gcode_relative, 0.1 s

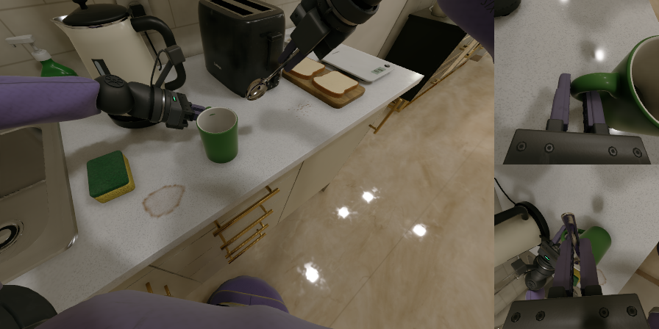R 448 -7 186, 37 46 -81, -38 -72 -58, 6. L 446 150 55, 45 -74 -50, -85 -53 1, 12. Camera 125 13 323, 59 9 -80, 15 -99 0

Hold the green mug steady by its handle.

T1 G91 G1 X-5.8 Y11.6 Z7.0 A-4.5 B-6.5 C6.3 S0.0
T2 G91 G1 X0.0 Y0.0 Z0.0 A0.0 B0.0 C0.0 S0.0
